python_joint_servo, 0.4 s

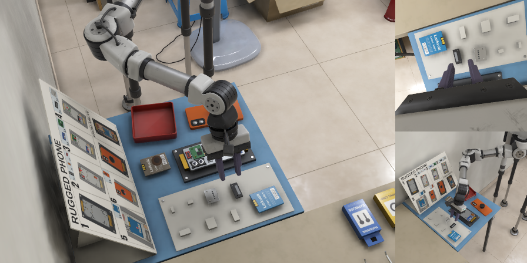R joints 53 82 -87 92 -112 77 41, 864 -60 73, 35 0 -93, -1 -100 -1, 32. Torso joints 620. Camera 1444 -333 1126, -56 18 -81, 34 94 -2
arm.servo_j([0.918, 1.424, -1.527, 1.610, -1.946, 1.338, 0.721])
arm.gripper.move(0.032)
torso.move(0.620)

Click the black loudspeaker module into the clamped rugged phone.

arm.servo_j([0.837, 1.399, -1.550, 1.490, -1.974, 1.286, 0.687])
